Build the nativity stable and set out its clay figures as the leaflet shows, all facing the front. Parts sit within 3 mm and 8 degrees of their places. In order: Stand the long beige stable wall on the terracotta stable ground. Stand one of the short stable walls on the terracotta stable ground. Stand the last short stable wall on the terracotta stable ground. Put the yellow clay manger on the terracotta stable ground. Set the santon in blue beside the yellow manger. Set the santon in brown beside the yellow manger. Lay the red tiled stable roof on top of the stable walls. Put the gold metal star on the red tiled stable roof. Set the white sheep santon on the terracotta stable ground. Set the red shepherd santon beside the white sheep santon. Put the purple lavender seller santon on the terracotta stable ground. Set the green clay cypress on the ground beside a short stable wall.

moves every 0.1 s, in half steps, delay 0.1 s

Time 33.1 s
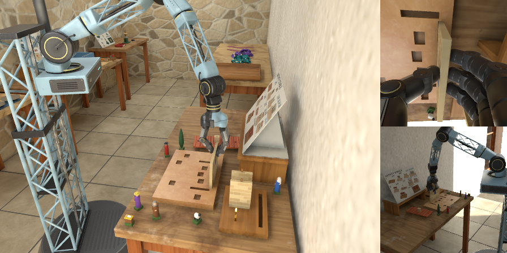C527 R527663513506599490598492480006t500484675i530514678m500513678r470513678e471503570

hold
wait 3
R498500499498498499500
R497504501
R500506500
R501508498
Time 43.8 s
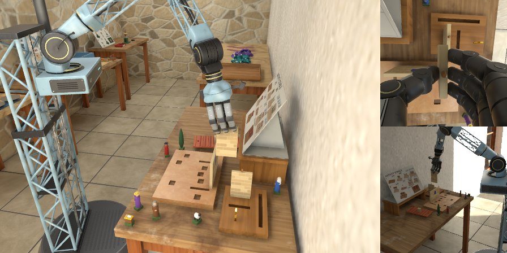C527 R530620489524596487477492403006t500483675i530512678m500513678r470514678e460486575

R454500602e459466570
R454500602499500502500
R454502600
R452502600
R453506598e454474560
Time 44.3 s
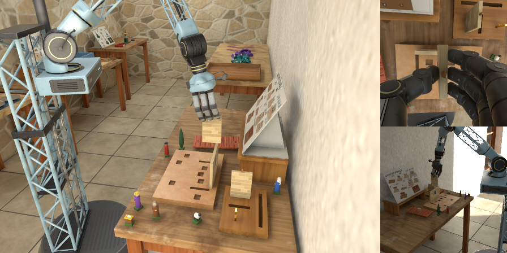C527 R519620514524596486477492403006t500484675i530512678m500513678r470514678e450478589

R457524593e467488554
R462546584
R472574558
R483594534
R497606514e558550470
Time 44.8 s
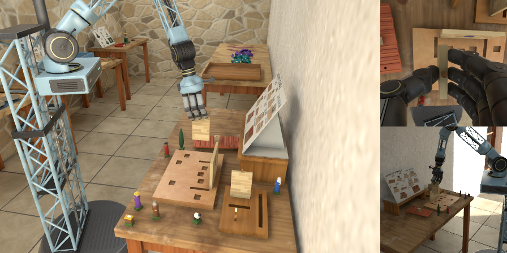C527 R509636536524596486477491403006t500484675i530512678m500513678r470514678e447477598

R508604501e565562469
R521590495e561564474
R531570492500500500500e549558482
R533546491e536546490
R530526494
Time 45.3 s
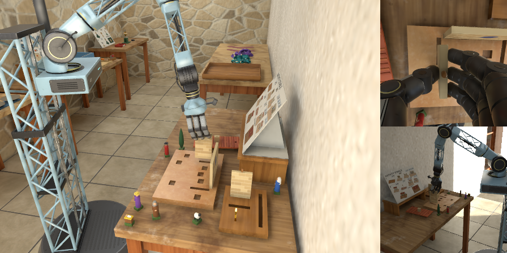C527 R514657535523596486477491403006t500484675i530512678m500513678r470514678e459491593

R518510496
hold
hold
hold
hold
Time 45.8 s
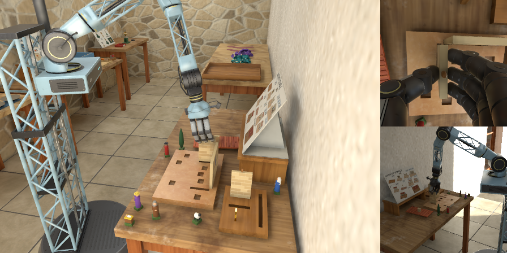C527 R517659534523596486477491403006t500484675i530512678m500513678r470514678e463495592

R501502498503502499500
R503502497503504497500
R503502497
R500504500
R497506501
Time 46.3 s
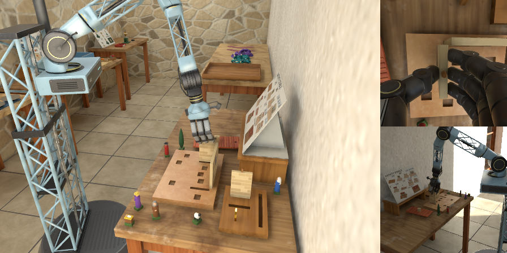C527 R518660534524596487475493403006t500484675i530512678m500513678r470514678e463495591

R500508500
R500510500
R500510500
R500510500
R500510500
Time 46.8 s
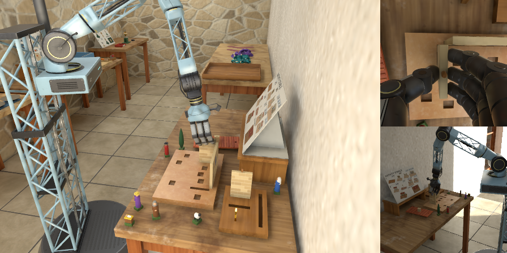C527 R518663534524596487475493403006t500484675i530512678m500513678r470514678e465497590

R500510500
R500510500
R500510500
R500500500
R500498500
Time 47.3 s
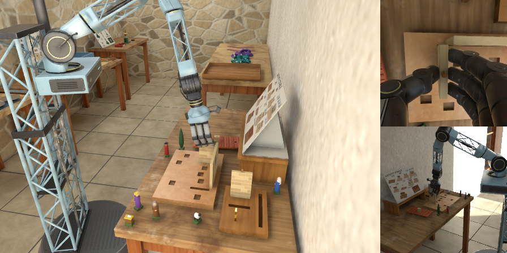C527 R518664534524596487475493403006t500484675i530512678m500513678r470514678e465499590

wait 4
R500500500t500516494i500492497m500492497r500491497
Rt500505498i500498499m500498499r500497499
Rt500499500i500501500m500501500r500501500
hold
Rt500499500m500501500r500501500
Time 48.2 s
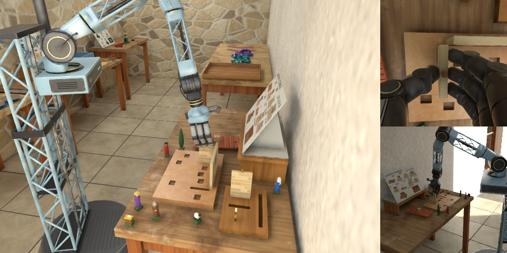C527 R518664534524596487475493403009t500482675i530514678m500514678r470515678e465499590

Ri500501500
Rt500497500i500503500m500503500r500503500
Rt500495500i500508500m500505500r500506500
Rt500494500i500507500m500505500
Rt500497500i500504500m500504500
Rr500501500
hold
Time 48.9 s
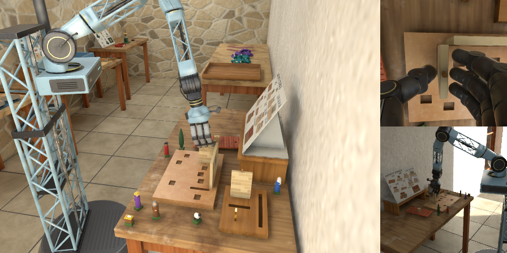C527 R518664534524596487475493403021t500476676i530521678m500521678r470521678e465499590

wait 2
R500498500
R500490500
R498478499
R498462499
R501446498
R505430491e467458513
